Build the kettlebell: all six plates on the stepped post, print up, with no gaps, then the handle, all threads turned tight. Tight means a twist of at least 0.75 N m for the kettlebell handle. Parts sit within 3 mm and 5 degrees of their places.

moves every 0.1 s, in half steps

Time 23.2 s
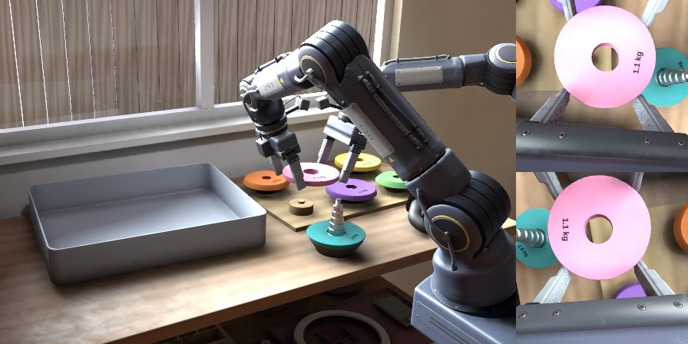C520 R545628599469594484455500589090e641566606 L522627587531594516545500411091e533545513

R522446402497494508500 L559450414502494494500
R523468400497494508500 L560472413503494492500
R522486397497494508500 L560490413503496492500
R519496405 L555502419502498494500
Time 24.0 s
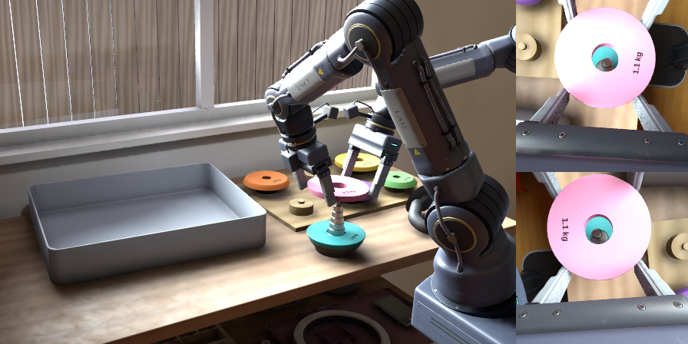C520 R556627571470594483451500587090e648553600 L533625558530594518550501413091e547530488

R489488483
hold
hold
R487496487496500507500e496510507 L520504506500502493500
R485506486e492516509 L521516504
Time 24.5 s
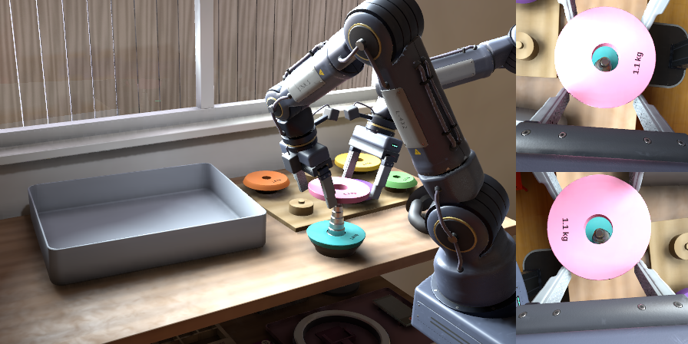C520 R556627571471594482451501587090e647553601 L533627558530594517550500413091e547530488

R485524486 L521536504
R487542487 L521552504
R486556488 L522564507
R486560488 L521566509
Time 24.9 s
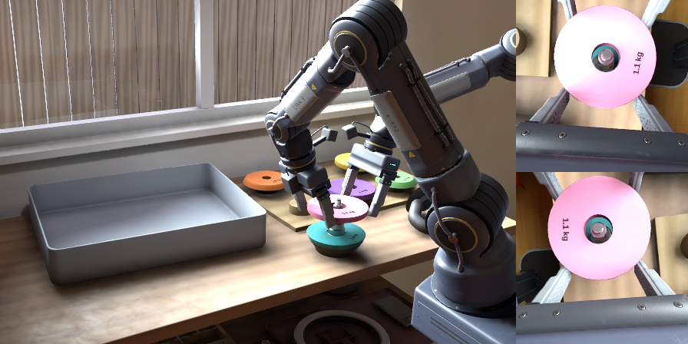C520 R556639571471594482451501587090e645557602 L533639558530594517550500413091e542533492

R486546488 L520552506
R486530488 L520536506
R486518488 L522524507
R486512488 L522518507
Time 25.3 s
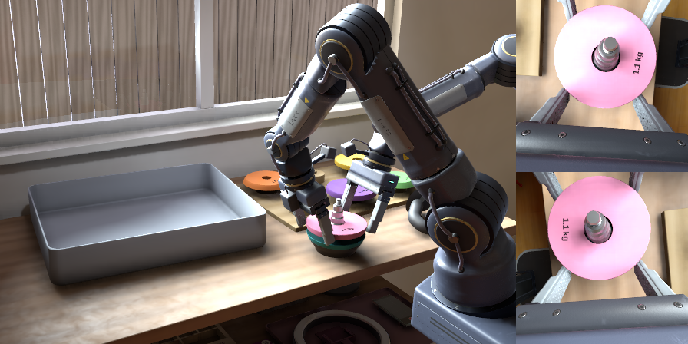C520 R556647571471594482451501587090e642560603 L533647558530594517550500413091e538536496

R486508488 L520514506
R486502488 L520508506
R486496488 L520502506
L520498506
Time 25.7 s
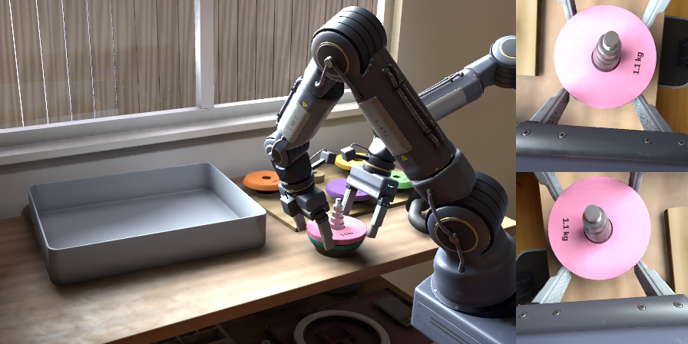C520 R556649571471594482451501587091e641561604 L533649558530594518550500413091e536538497

hold
hold
R491492492496500507503 L515496503
R496492495496500507507 L509496501502502494507
R499492497 L506496499
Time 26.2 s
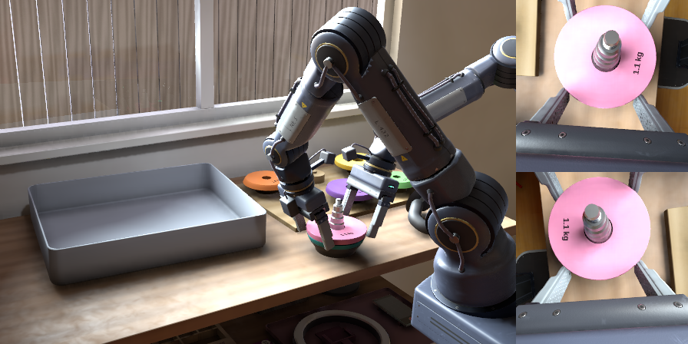C520 R556649571470594482451501587091e642562604 L533649558531593518550500413091e536538497

R503492499498500506517 L502496497501502496517
R507488500 L499494494
R514488504 L496488492
R513474506 L492472495
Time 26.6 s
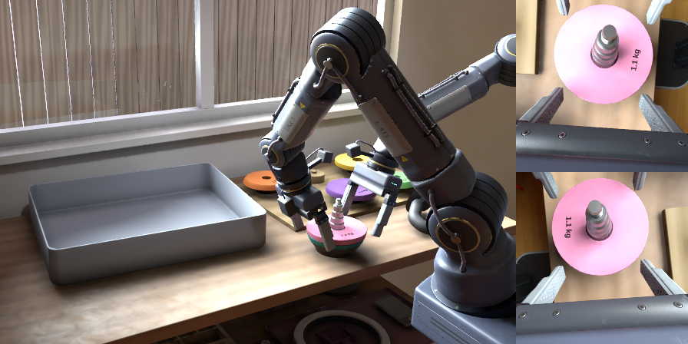C520 R558647571468593481451501587108e644560604 L532648557533593518549499413108e536538496

R514456512e527490506 L491454499
R519440534500502500500e541488510 L490436512
R521440559500504500460 L492426533
R518458586499512502460 L497434563
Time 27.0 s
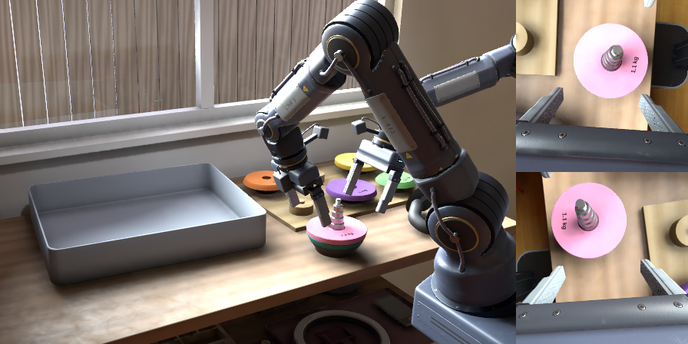C520 R561636580467593482453500588108e652558606 L530635561533593518549499413108e540535494

R515484598501520503460 L502454585
R511496608501528503500 L504468596
R510498612502534504500 L505476601502500501500
R512498613501538506460 L504484603
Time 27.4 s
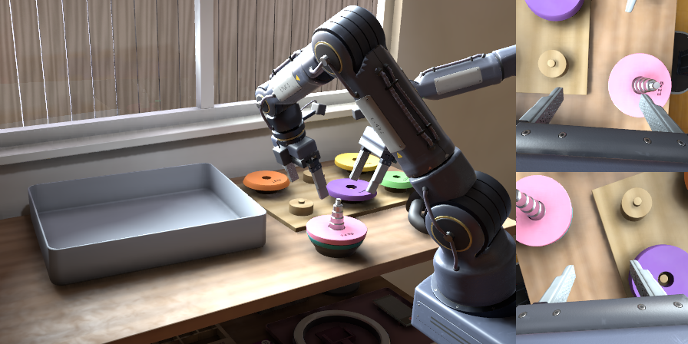C520 R563635603462592490472499596070e660558608 L530628582533593518549499413108e537538504

R511498610501540506460e523506508 L501492601
R512500613501544506460e518510509 L498498590
R512502613503546507460 L498502575
R514504610503546507466 L500502555
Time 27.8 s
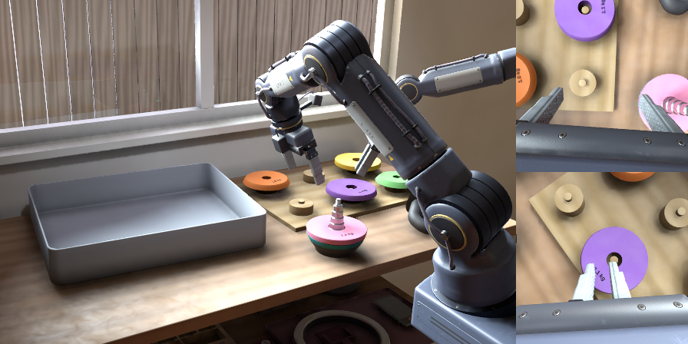C520 R565636627457590503504498600013e664559610 L530628600533593518549499413108e534545518

R513504611503546507500 L500502536
R516504611501544506500 L501500517
R516506611501544506500
R517508612501544506500 L501498498
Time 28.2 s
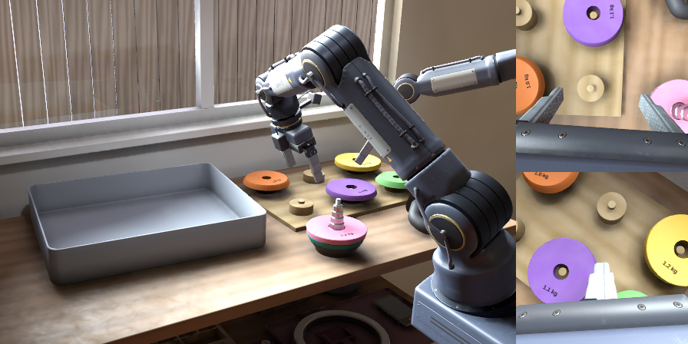C520 R568637650457588518535499594000e663561611 L530629603533593518549500413108e534548522

R516508611503542507500
R517508609503538507500
R516510606502534504500
R516510596501528503500e477548516
